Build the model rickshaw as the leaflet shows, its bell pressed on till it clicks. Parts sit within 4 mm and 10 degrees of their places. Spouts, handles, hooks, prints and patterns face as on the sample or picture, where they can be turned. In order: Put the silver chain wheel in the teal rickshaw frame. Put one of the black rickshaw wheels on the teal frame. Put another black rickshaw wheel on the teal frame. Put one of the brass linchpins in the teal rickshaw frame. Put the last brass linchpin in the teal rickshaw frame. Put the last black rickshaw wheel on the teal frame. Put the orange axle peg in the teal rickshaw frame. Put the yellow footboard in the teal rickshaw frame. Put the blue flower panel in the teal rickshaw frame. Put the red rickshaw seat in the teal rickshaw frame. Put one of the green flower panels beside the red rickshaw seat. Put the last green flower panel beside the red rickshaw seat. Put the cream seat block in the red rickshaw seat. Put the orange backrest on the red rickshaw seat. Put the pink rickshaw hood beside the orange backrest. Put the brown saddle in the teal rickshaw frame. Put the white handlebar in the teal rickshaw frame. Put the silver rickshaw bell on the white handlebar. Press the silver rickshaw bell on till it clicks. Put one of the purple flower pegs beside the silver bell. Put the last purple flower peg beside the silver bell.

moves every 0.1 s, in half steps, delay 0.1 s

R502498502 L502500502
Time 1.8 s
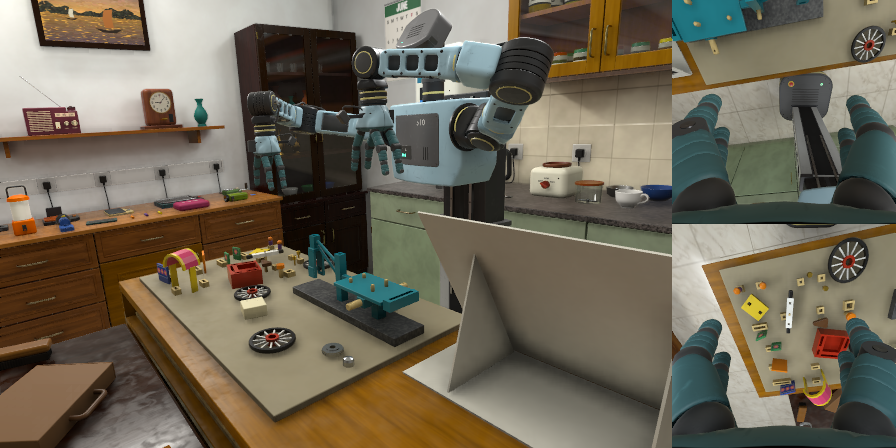C513 R451537560500600500546500411112t519434631i519566631m481566631r481434631e474494632 L523522494500600500454500589111t519566631i519434631m481434631r481566631e586480453

B501503501
B503511504
B506522508
B508533512
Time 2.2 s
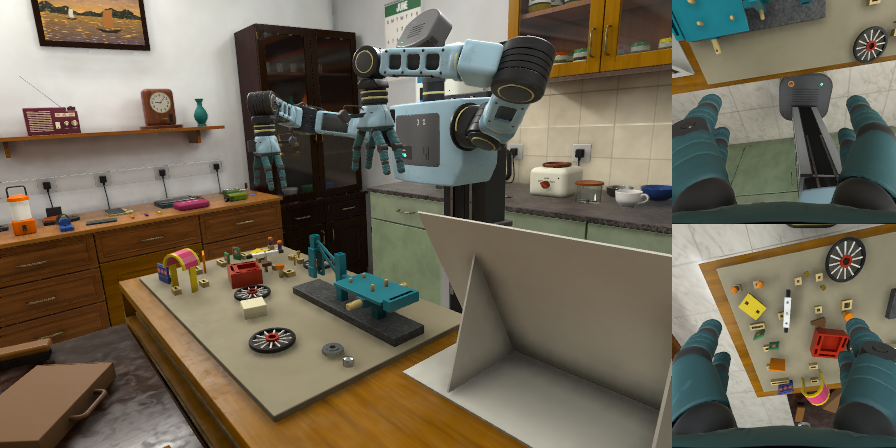C513 R451537557500600499547499412112t519434631i519566631m481566631r481434631e474494630 L524522492500600499453501588111t519566631i519434631m481434631r481566631e587480451

B510543516
B512552520
B514558522
B515561523
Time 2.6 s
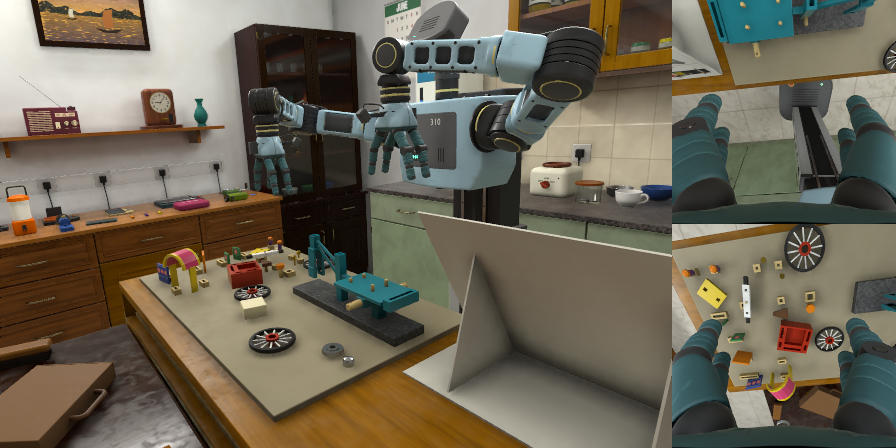C513 R458537530500600500552500414112t519434631i519566631m481566631r481434631e476494607 L534523468500600500448500586111t519566631i519434631m481434631r481566631e598480434

L502498502 B515563523
B515564524
B514562523
B514558522
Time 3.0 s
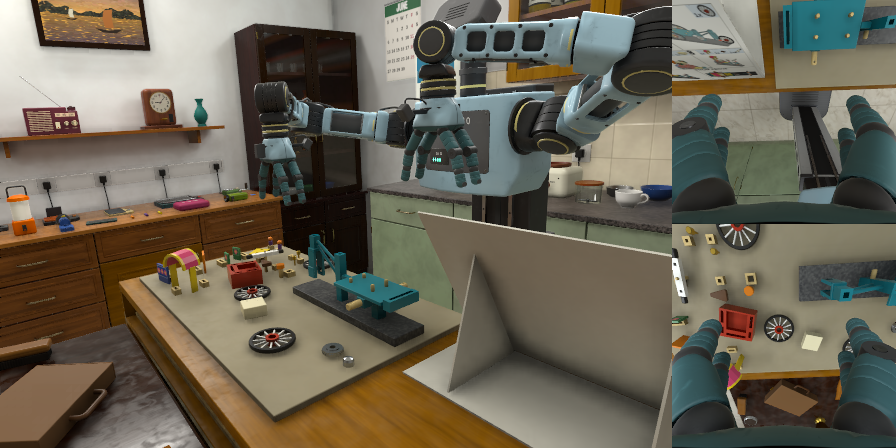C513 R469537494500600500558500418112t519434631i519566631m481566631r481434631e481494573 L549523438500600500442500582111t519566631i519434631m481434631r481566631e615480409

B513552519
R499500506 B511545517
B508536513
B506525509
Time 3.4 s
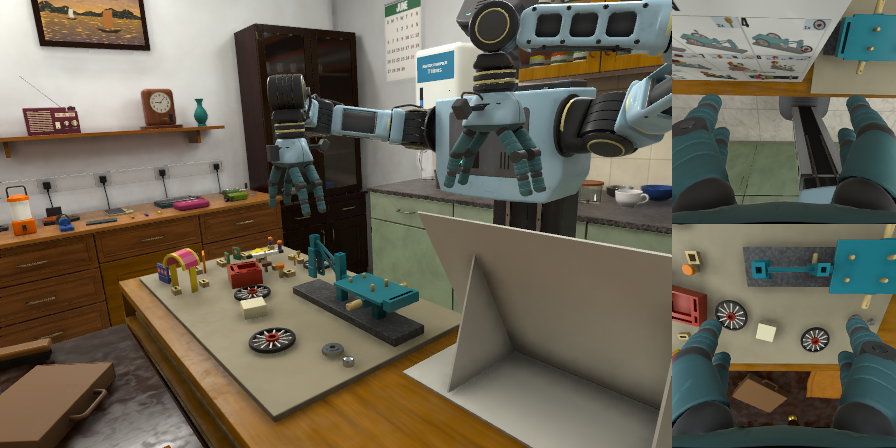C513 R480537466500600501562500422112t519434631i519566631m481566631r481434631e488494544 L563523414500600500438500578111t519566631i519434631m481434631r481566631e631480388

B504514505
hold
hold
hold
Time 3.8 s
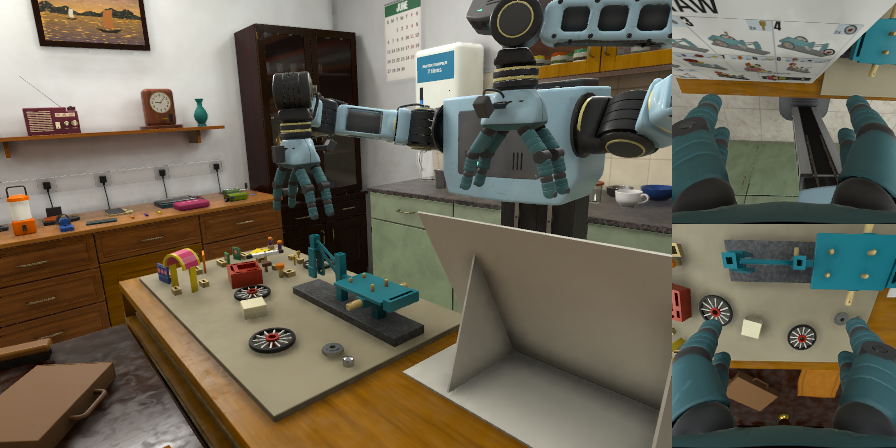C513 R482537460500600500563500422112t519434631i519566631m481566631r481434631e490494535 L566523409500600500437500578111t519566631i519434631m481434631r481566631e636480382

hold
hold
R496494480495508495500t500504500i500496500m500496500r500504500 L519500492500484502500
R487488464492518489500t500512500i500488500m500488500r500512500 L532500488501466504500
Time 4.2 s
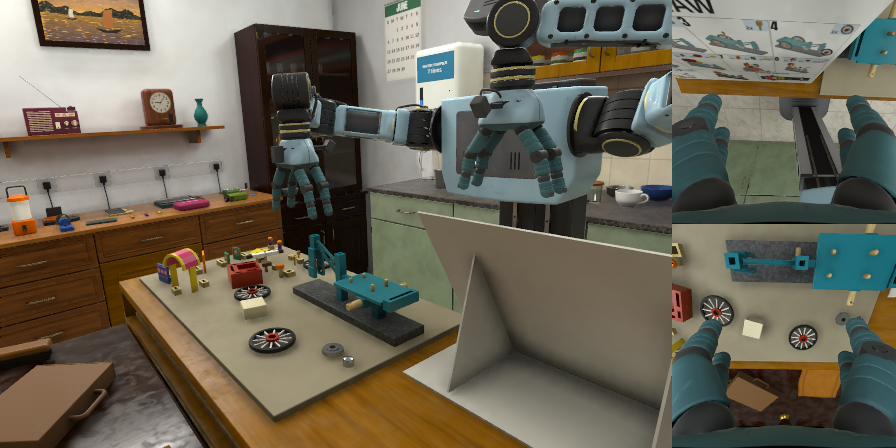C513 R482537460500600500563500422112t519434631i519566631m481566631r481434631e490494535 L566523410500600500437500577111t519566631i519434631m481434631r481566631e636480382

R477482443486530482500t500512500 L546500485500448508500
R471476424483538477500t500511500i500489500m500489500r500511500 L555502479502438510500
R467472407480546469500t500511500i500490500m500490500r500510500 L564502475502428510500
R469472396479550465500t500511500i500489500m500489500r500511500 L572502472504422509500
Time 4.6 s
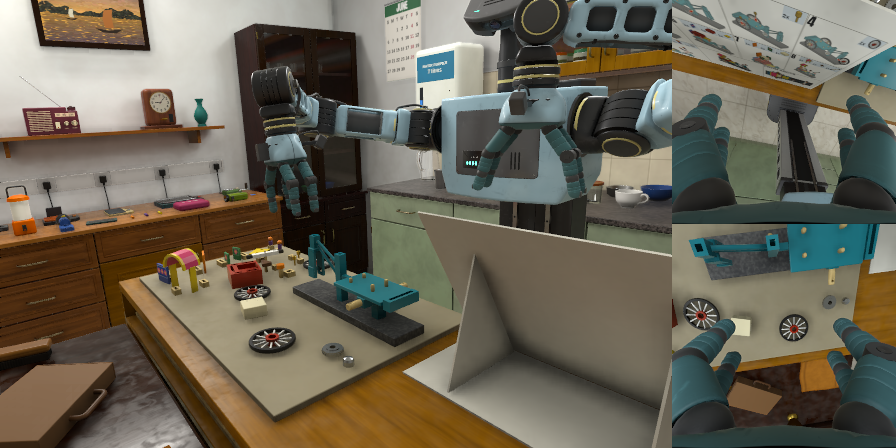C513 R478534450510599492549488414089t519448631i519553632m481553632r481447632e491494529 L573523407496600500418496557111t519566631i519434631m481434631r481566631e644483382

R481478394480554461500t500511500i500489500m500489500r500511500 L578502470506414511500
R500486398482554459500t500511500i500490500m500490500r500510500 L581502468509408513500
R527504407483554456500t500511500i500489500m500489500r500511500 L585502467511404512500
R545524418487552454500t500506500i500489500m500489500r500511500 L585500465511404512500
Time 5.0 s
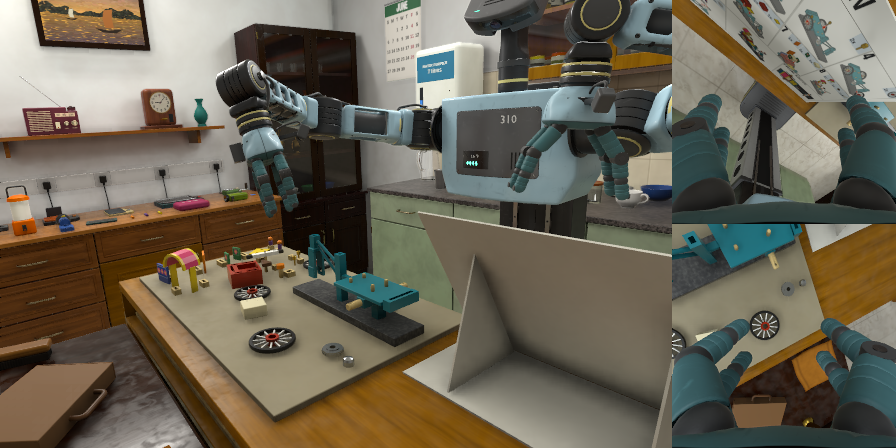C513 R476531433527594477518472406063t519462632i519541632m481541632r481459632e494495514 L585523401489599500401489512111t519566631i519434631m481434631r481566631e660492384

R544556434488550451500t500505500i500495500m500495500r500505500 L584496461513404512500
R535582450490550447500i500495499m500495499r500505499 L581494455514404511500
R523604471493548444500t500504499i500495499m500495499r500505499 L583494455519404513500e565578552
R518616486495546442500t500509498i500487498m500487498r500513498 L584498459519404513500e556578554
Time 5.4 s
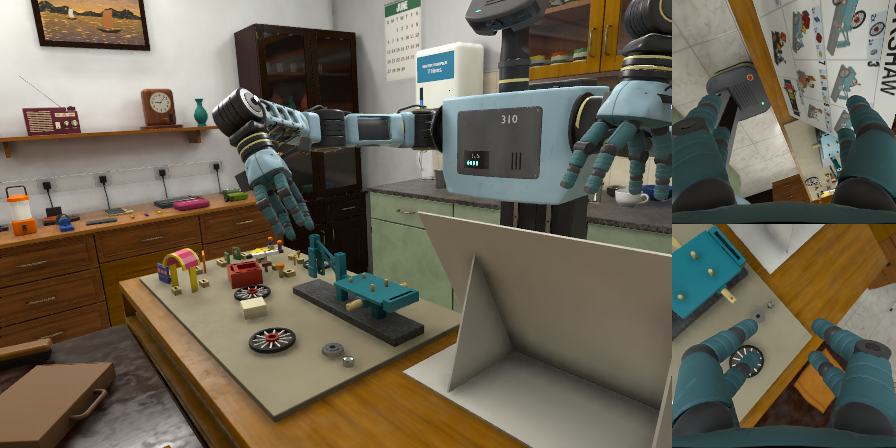C513 R483539421543582462483467407048t519468632i519533631m481533631r481467631e496502509 L598523394481598499410482459111t519566631i519434631m481434631r481566631e674504391

R518622500497542442500t500503499i500496499m500496499r500504499 L587502465521404512500e555570562
R522624508499540441500t500498500i500502500m500502500r500498500 L588506472523406512500e557554574
R525622513501536441500i500505501m500505501r500495501 L588508479523410512500e562534586
R527618515503534442500t500497501 L582510484522416510500e561512592
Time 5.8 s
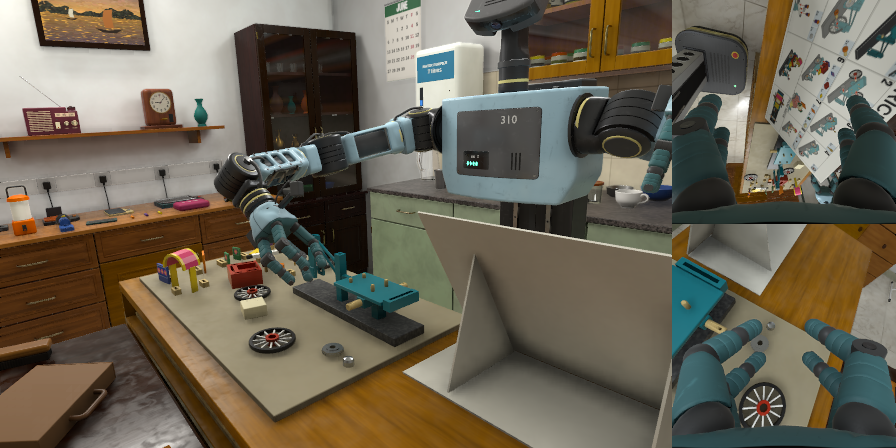C513 R486558420557565450453476415041t519471630i519528630m481528630r481472630e495516513 L611523388473596499445484418111t519566631i519434631m481434631r481566631e684516402

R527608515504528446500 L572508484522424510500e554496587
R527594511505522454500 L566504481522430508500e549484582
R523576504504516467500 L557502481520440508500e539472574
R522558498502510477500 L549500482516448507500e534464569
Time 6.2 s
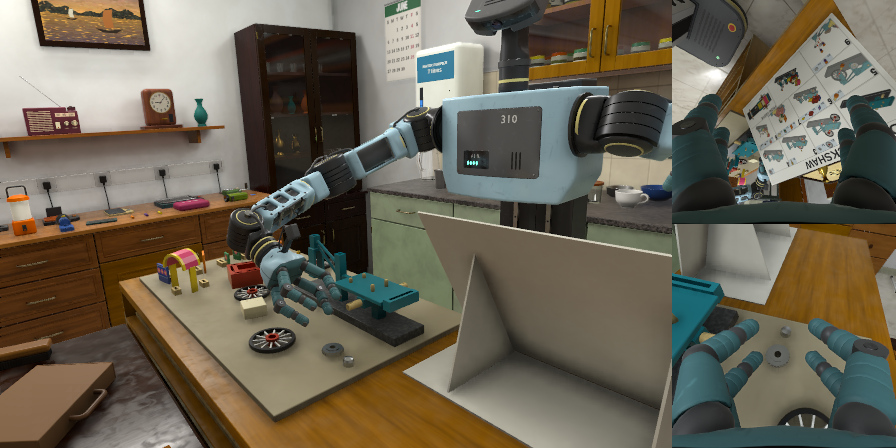C513 R491575422565548442436495424045t519469631i519530631m481530631r481470631e498529514 L623525385468595499485494401111t519566631i519434631m481434631r481566631e693518416

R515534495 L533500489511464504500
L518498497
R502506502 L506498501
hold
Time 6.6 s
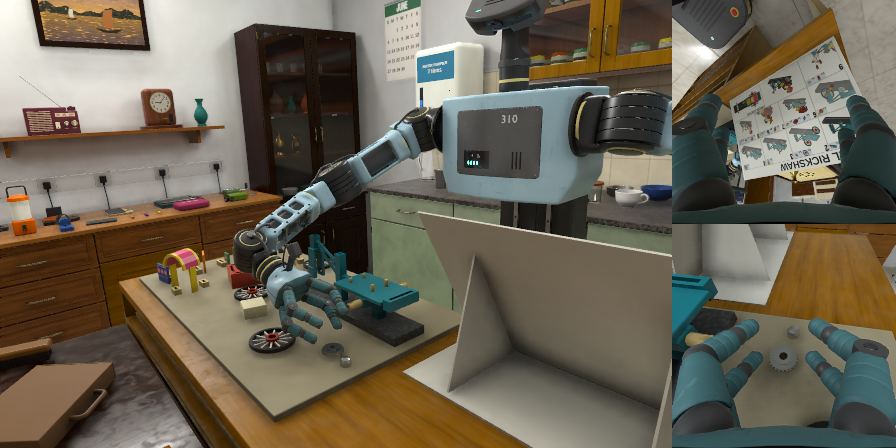C513 R493581421567544440433500426045t519469631i519530631m481530631r481470631e501534511 L628525383465594499505501400111t519566631i519434631m481434631r481566631e697513425

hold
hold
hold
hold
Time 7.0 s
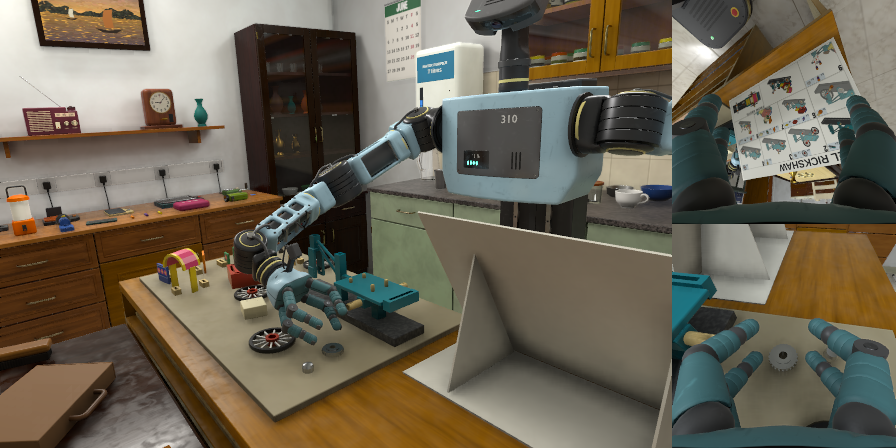C513 R493581421567544440433500426045t519469631i519530631m481530631r481470631e502534511 L628525383466594499505501400111t519566631i519434631m481434631r481566631e697513425

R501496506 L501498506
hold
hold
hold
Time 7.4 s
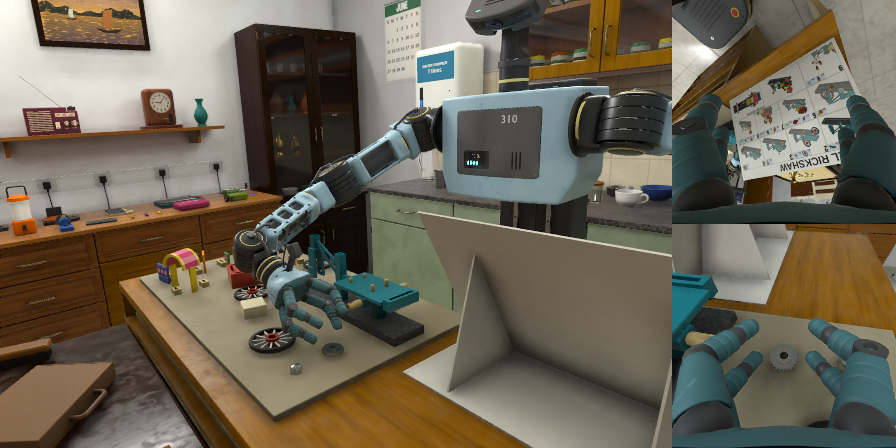C513 R493581421567544440433500426045t519469631i519530631m481530631r481470631e501534512 L628525383466594499505501400111t519566631i519434631m481434631r481566631e697513425

L499498504
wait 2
R506510499 L485498517497502496500e502486498
R509524496 L467498529497504495500e498472488
R513532491 L440488534498506488500e487454454
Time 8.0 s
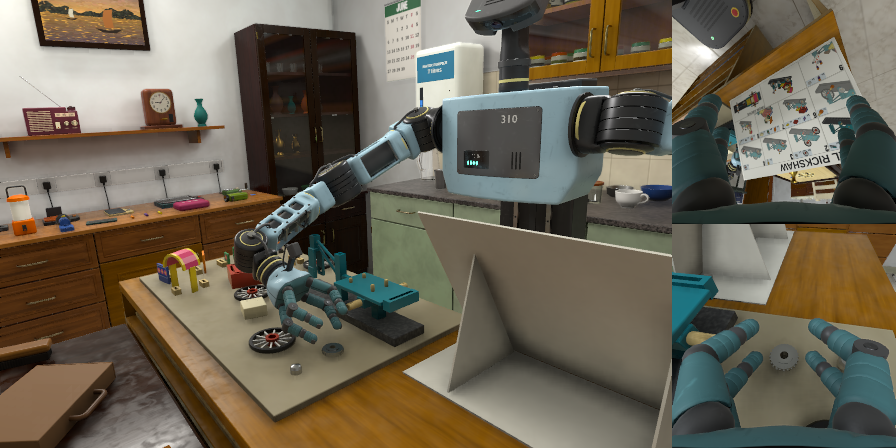C513 R493581421567544440433500426045t519469631i519530631m481530631r481470631e501534512 L628525384466594499505500400111t519566631i519434631m481434631r481566631e697513425

R515532491502502500500 L416478531497508486500e466452411
R513526491 L397472535498510482500
R509520494t500505500i500495500m500495500r500505500 L382472544498512482500
R505512497500500500500 L377478557499512484500
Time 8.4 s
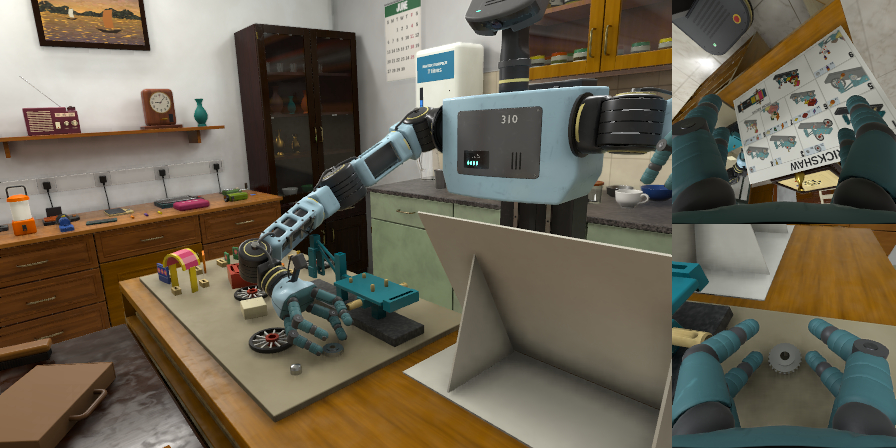C513 R495586419567544440433500426045t519469631i519530631m481530631r481470631e504535508 L616522388474596498501498400111t519566631i519434631m481434631r481566631e693505414

Rt500505500i500495500m500495500r500505500 L377486571497510484500
Rt500505500i500495500m500495500r500505500 L382494582497510486500
Rt500506500i500495500m500495500r500505500 L390504593497510486500e336488394
Rt500505500i500495500m500495500r500505500 L400514601499510486500
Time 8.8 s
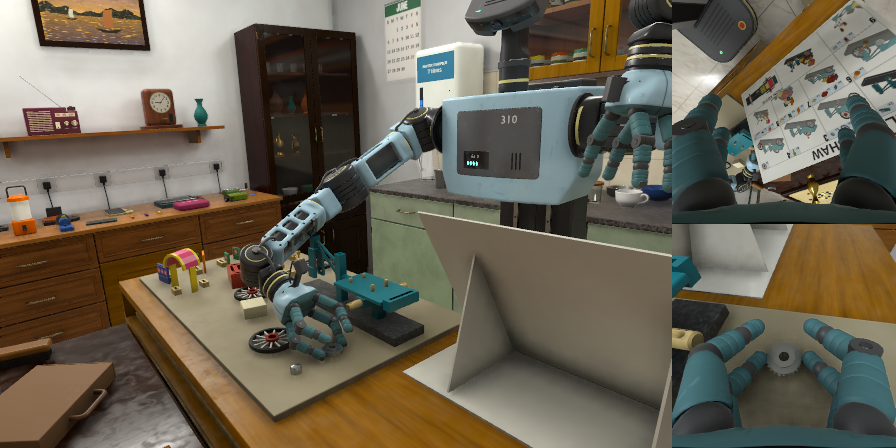C513 R496588418567544440433500426034t519475631i519525631m481527631r481475631e505536507 L597520398484599498495497400111t519566631i519434631m481434631r481566631e673501391

Rt500506500i500495500m500499500r500501500 L409522608499510486500
Rt500506500i500495500 L421530616499510486500
Rt500506500i500495500 L432538619501510485500e343476480
Rt500506500i500495500 L448544620501510485500e358472495
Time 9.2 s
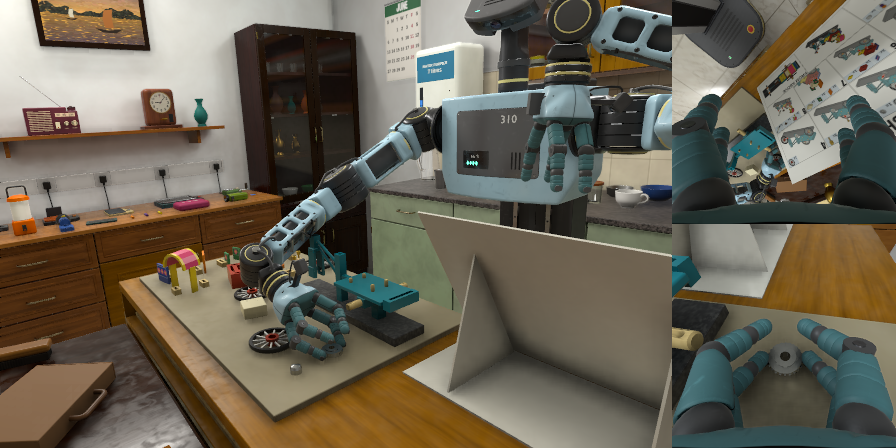C513 R495588418566544440433500426021t519483631i519519631m481526632r481476632e505536507 L581523414492600498489497401111t519566631i519434631m481434631r481566631e645499379

Rt500505500i500495500 L460546616501510484500e369464509
Rt500504500i500495500 L463538601501510485500e383462519
Rt500501500i500497500m500498500r500502500 L459528583501508485500
Rt500503498i500496498m500493498r500507498 L457516563502506489500
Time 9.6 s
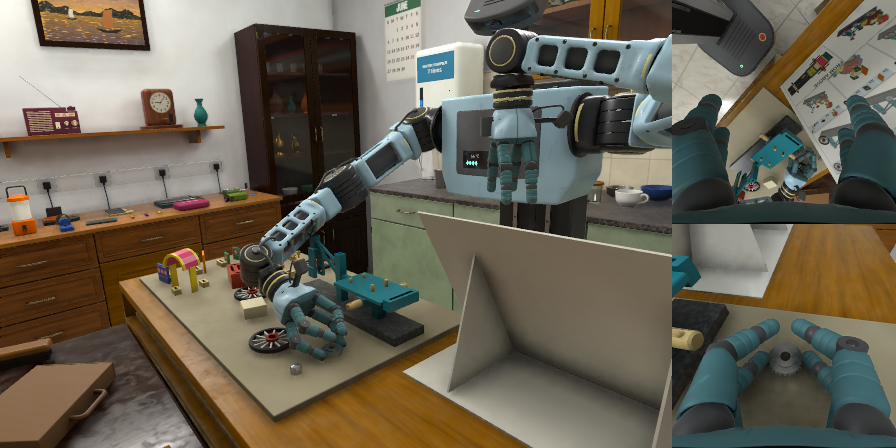C513 R495588418567544440433500426009t519489631i519514631m481526632r481476631e505536506 L573530433501600498483498401111t519566631i519434631m481434631r481566631e622494379

Rt500506497i500492496m500488497r500512497 L461510549500506492500
Rt500507496i500489495m500484495r500515495 L471506530
Rt500505498
Ri500494498m500485496
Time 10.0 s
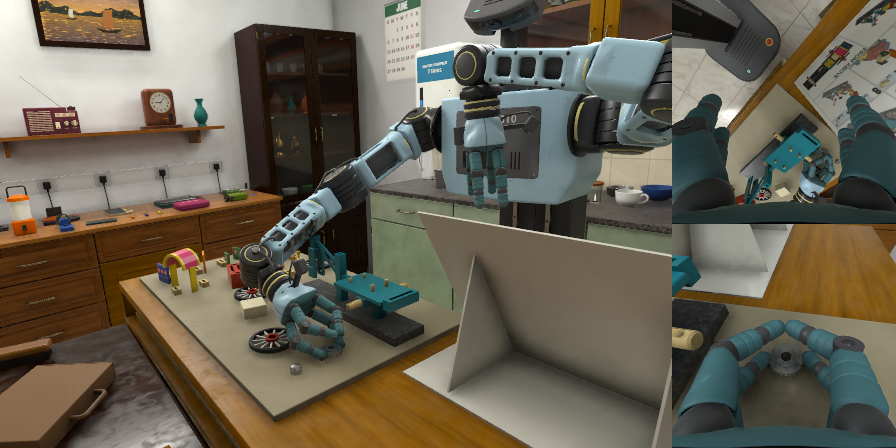C513 R495588418567544440433500426000t519494629i519507628m481526631r481479631e505536506 L567532441507600498480499402111t519566631i519434631m481434631r481566631e609491383

Rt500498501i500503501m500494499r500504499
Rt500498501
hold
Rt500502499i500497498m500489497r500509497
Rt500505498i500493497m500485496r500514496
Ri500493497 L502498500
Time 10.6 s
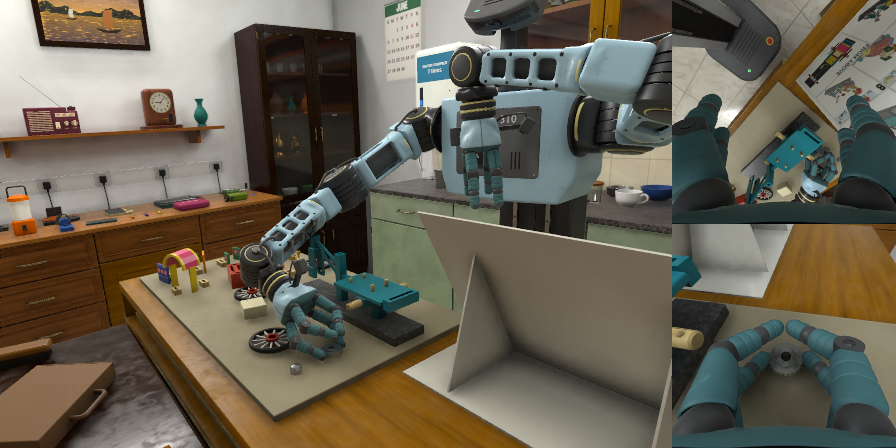C513 R495588418567544440433500426000t519493629i519509629m481526631r481478631e505536506 L566532442507600498480499402111t519566631i519434631m481434631r481566631e608491383

Rm500485496r500513496
Rt500497501i500503502m500494499r500504499
L502500500
Rt500498501i500503501
Rt500502499i500497498m500489497r500509497
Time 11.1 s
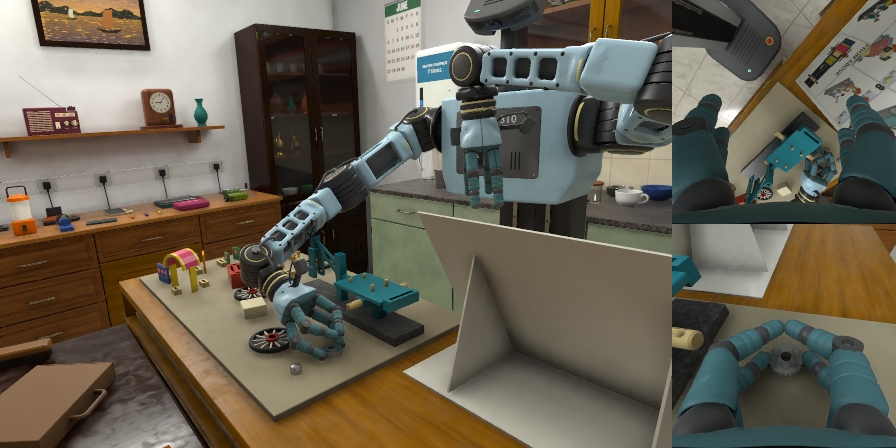C513 R495588418567544440433500426000t519492629i519508629m481526631r481478631e505536506 L566532442507600498480499402111t519566631i519434631m481434631r481566631e608491383

Rt500505498i500492497m500484496r500514496
Rt500505498i500493497
Rm500485496r500513496
Rt500499501i500502501m500492499r500505499
Rt500498501i500503501m500494499r500504499
Ri500503501
Rt500501499i500498499m500490497r500508497
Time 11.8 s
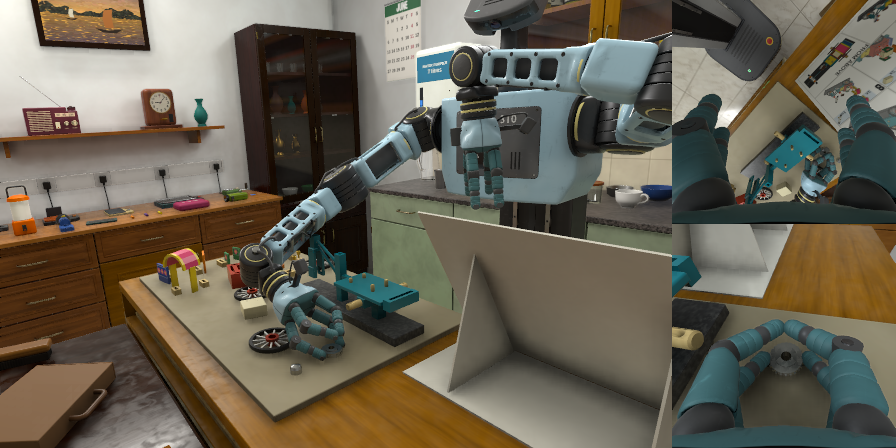C513 R495588418567544440433500426000t519493630i519509629m481526631r481478631e505536506 L566532442507600498480499402111t519566631i519434631m481434631r481566631e608491383

Rt500505498i500493497m500485496r500513496
hold
Rm500485496r500513496
Rt500498500i500502500m500492498r500505498
Rt500497501i500503501m500494499r500504499
Rt500498501
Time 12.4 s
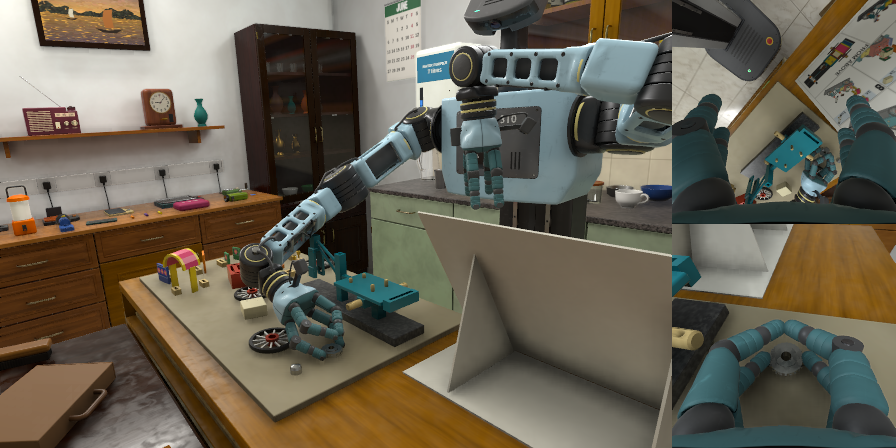C513 R495588418567544440433500426000t519493629i519508629m481526631r481478631e505536506 L566532442507600498480499402111t519566631i519434631m481434631r481566631e608491383

Rt500502499i500497499m500489497r500509497
Rt500505498i500493497m500485496r500514496
Ri500493497
Rr500513496
R503488504500500500500t500498501i500503501m500494499r500504499
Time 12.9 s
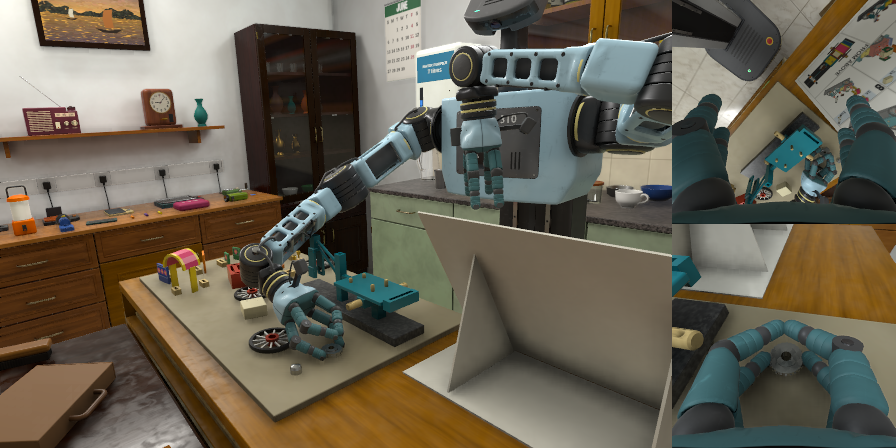C513 R495588418567544440433500426000t519494629i519507628m481526631r481479631e505536506 L566532442507600498480499402111t519566631i519434631m481434631r481566631e608491383

R503468504498500502500
R503442504493500507500
R505416505487498519500t500502499i500497499m500489497r500509497
R506398509479496529500t500505498i500492497m500485496r500514496
